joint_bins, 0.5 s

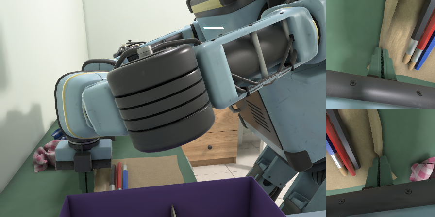R joints 97 10 -89 86 69 -86 -14, 485 8 802, 4 -1 -100, 100 1 4, 2. L joints 103 36 -97 102 74 -77 -20, 487 152 802, 5 0 -100, -100 -1 -5, 2. Torso joints 416. Base. Camera 371 716 1153, -10 -95 -28, -99 11 -4

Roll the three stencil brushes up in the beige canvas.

135 138 116 188 82 120 181 7 132 145 122 188 68 123 181 7 128 128 128 128
